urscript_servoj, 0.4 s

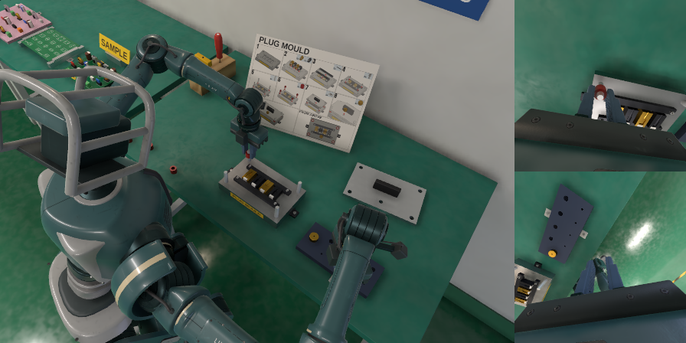R joints 127 76 -104 104 -75 110 59, 381 -401 184, -1 -1 -100, -49 -87 1, 21. L joints 113 24 -112 95 -70 77 80, 466 82 73, 0 0 -100, 28 -96 0, 21. Torso joints 259. Base. Camera 38 -540 944, 37 49 -79, 82 -58 2
servoj([2.2245, 1.3188, -1.8171, 1.8203, -1.3138, 1.9156, 1.0384]) # right
rq_move(207) # right
servoj([1.9698, 0.4207, -1.9504, 1.6499, -1.2156, 1.3449, 1.3994]) # left
rq_move(207) # left
set_torso([0.259])
set_base([0.000, 0.000, 0.0000])

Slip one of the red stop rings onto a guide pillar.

servoj([1.9336, 0.4171, -1.9706, 1.6581, -1.2512, 1.3061, 1.4119]) # left
rq_move(255) # left
